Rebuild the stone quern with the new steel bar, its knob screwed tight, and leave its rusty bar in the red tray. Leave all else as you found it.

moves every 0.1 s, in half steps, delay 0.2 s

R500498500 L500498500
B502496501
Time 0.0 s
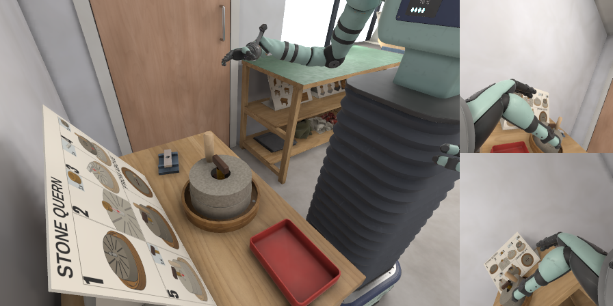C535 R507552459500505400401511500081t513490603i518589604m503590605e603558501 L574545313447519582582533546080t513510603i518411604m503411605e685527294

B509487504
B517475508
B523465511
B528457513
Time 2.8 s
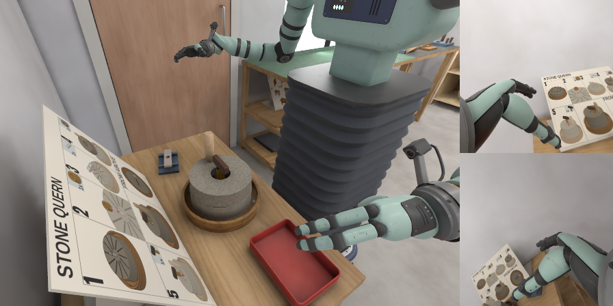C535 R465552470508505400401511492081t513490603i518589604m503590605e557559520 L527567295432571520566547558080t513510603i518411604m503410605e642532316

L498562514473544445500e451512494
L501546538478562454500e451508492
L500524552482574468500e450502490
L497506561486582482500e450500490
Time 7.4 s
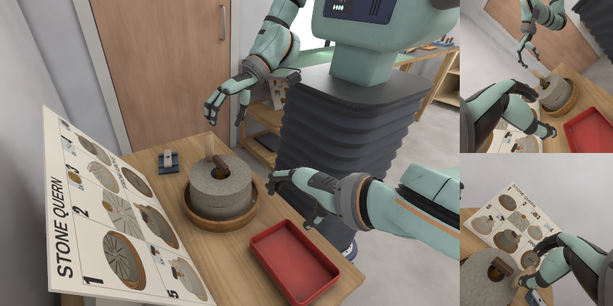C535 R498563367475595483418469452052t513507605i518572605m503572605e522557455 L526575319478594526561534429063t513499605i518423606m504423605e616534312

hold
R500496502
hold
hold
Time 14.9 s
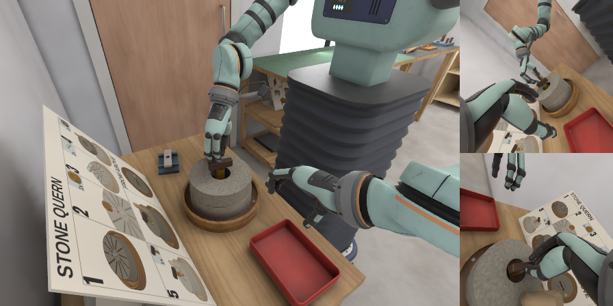C535 R494579359500600501452500412006t513529604i517547605m504547605e503543453 L526575319478594526561534429063t513499605i518423606m504423605e616534312

R512498484507526507500t500504500
R514500482507526507500t500504501i500497500
R512504484507522505500
R509518491504512503500t500504500
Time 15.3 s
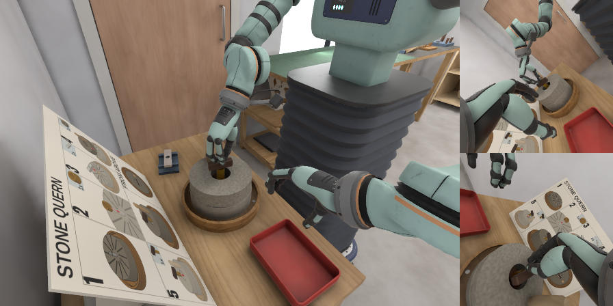C535 R496580355497600505436502424000t513532605i517543606m504542605e509543445 L525575319478594526561534429063t513499605i518423606m504423605e616534312

R504528500t500505498i500497499m500499499
R510518513500500500500t500504498i500498499
R519504522
R522498536t501505498i500497499m500499500
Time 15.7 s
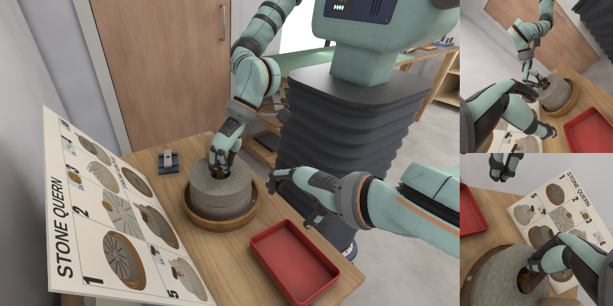C535 R498585355496600508431503427000t512534605i517541605m504541605e512545443 L525575319478594526561534429063t513499605i518423606m504423605e616534312

R518496546
R496498551
R474498548e479502539
R453498530
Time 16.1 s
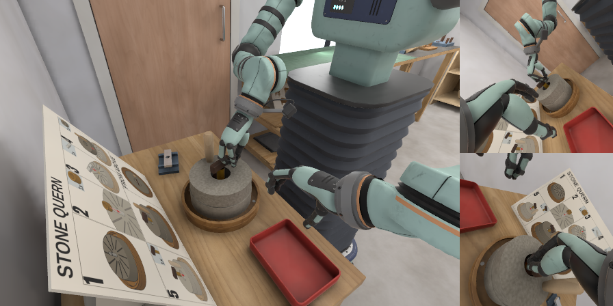C535 R501584362496600507432502427000t512534604i518541605m504540605e512549451 L526575319478594526561534429063t513499605i518423606m504423605e616534312

R444500505i500498499
R451500482
R466498466
R484496456t500505498i500501500
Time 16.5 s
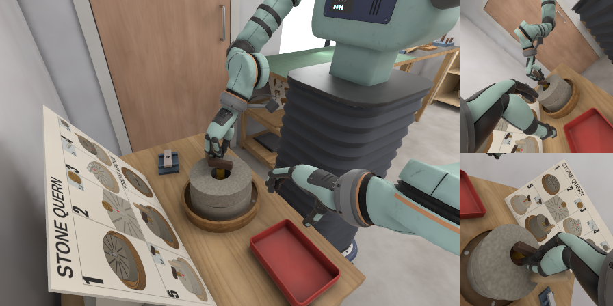C535 R491585365496600508431503427000t512533605i518539604m504540605e507546453 L525575320478594526561534429063t513499605i518423606m504423605e615534312

R504494451
R527494460
R544496479t502507498i500499499m500499499
R551496502t503511496i500496498m500497498
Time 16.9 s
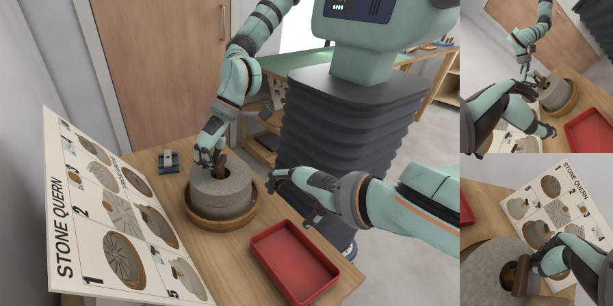C535 R490584354496600508431503427000t510534604i518539605m503541605e509542443 L525575319478594526561534429063t513499605i518423606m504423605e616534312

R549496522t503514495i499494497m500496498
R537496538e506522530
R522498548t504512496i499494497m501496498e497520539
R498498553t504511497i499495498
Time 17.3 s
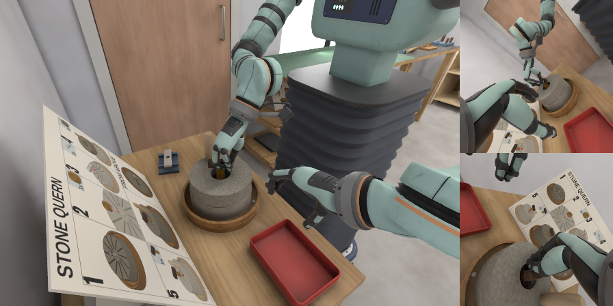C535 R501584358495600507432502427000t510537603i518538604m503542605e512547446 L526575319478594526561534429063t513499605i518423606m504423605e616534312

R476498549t504510497i499496499m501496498
R454500532t503506498i499500500m500498499
R444500507t502501499i500502500m499501500
R450500484t501502499
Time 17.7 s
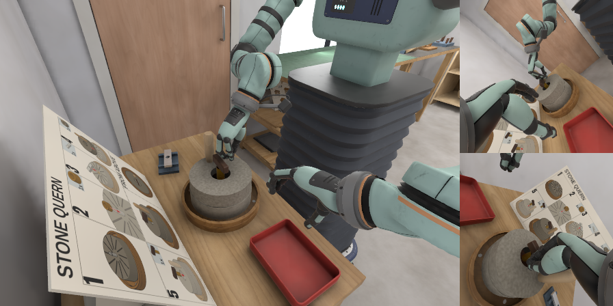C535 R497584366495600507432502427000t511536604i518540605m504540605e510549454 L526575319478594526561534429063t513499605i518423606m504423605e616534312

R464498468i501499500
R483496456
R502494451
R525494459
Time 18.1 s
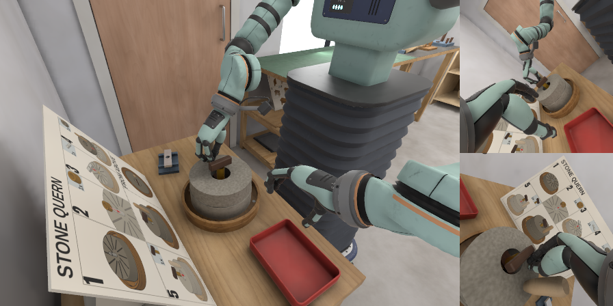C535 R488584360496600508431503427000t511535604i519541605m503542605e507544448 L525575319478594526562534429063t513499605i518423606m504423605e616534312

R543496475
R550496500t503506498i499496498m501497499e515508494
R547496520t503510496i498493497m501495498e510518515
R537496536t503510496e507524527
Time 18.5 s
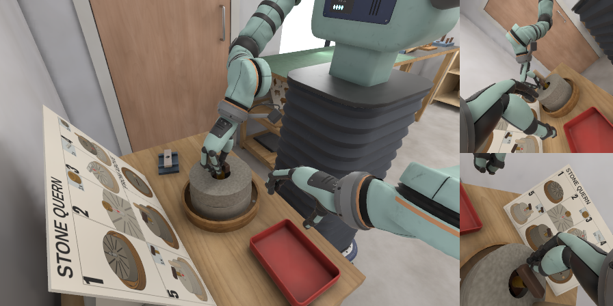C535 R497584354496600508432503427000t511537603i519541605m503542605e511543443 L525575319478594526561534429063t513499605i518423606m504423605e616534312

R524498547t503510496i498493497
R502498552t503508497i498491496m500492497
R480498549t503510497i499493497m500494497
R456498534t504511496i500492496
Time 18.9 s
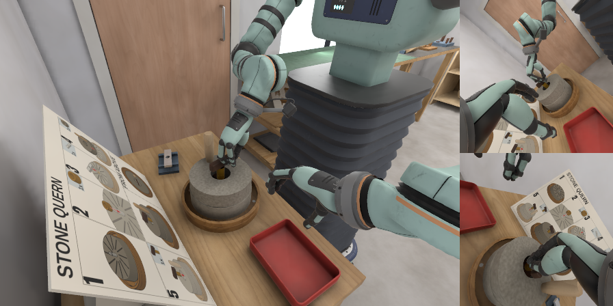C535 R501584363496600507432502427000t510537603i517540605m503540605e512549450 L526575319478594526561534429063t513499605i518423606m504423605e616534312

R445500511i500492497
R448500488t503510496i499494497m501497498
R462498470t503510496i498494497
R481496456t503505498i499498499m501498498
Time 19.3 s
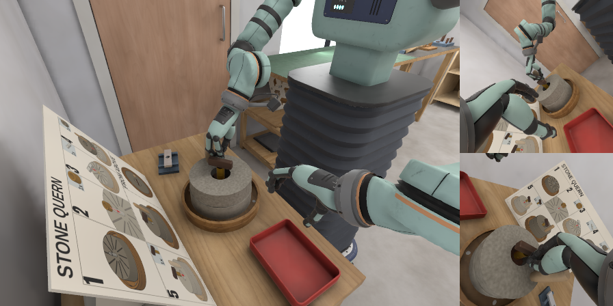C535 R491584365496600508432503427000t510539603i518538604m503541605e508547453 L525575320478594526561534429063t513499605i518423606m504423605e615534312

R498496450t502500500i501502501m500499499
R521494459
R541494475t502500500e517494472
R550496496t502502499i500497499e515506492
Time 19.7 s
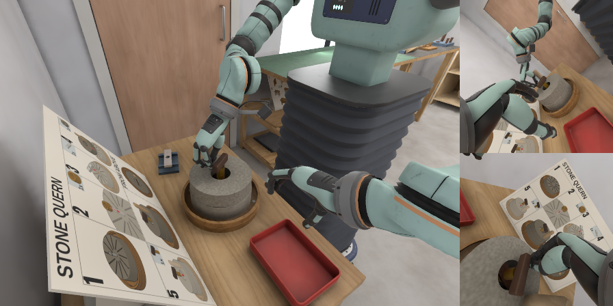C535 R490584355496600508431503427000t510538603i519541605m503543606e509542444 L525575319478594526561534429063t513499605i518423606m504423605e616534312

R549496518t503505498i499495498m501496498e513520510
R539496536t503507497i499494497m501495498
R526498545t503508497i498493497
R504498550t503509497i498491496m501491497
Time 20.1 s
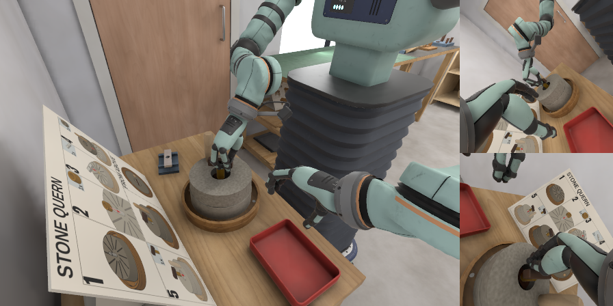C535 R501583358496600507432502427000t511540602i519539604m503544606e512546446 L526575319478594526561534429063t513499605i518423606m504423605e616534312

R482498551i498494497m501494497
R458498537t503505498i498497498m500495497
R445500515t502502500i498500500m500500499
R446500490t503509496i498494497m500496497
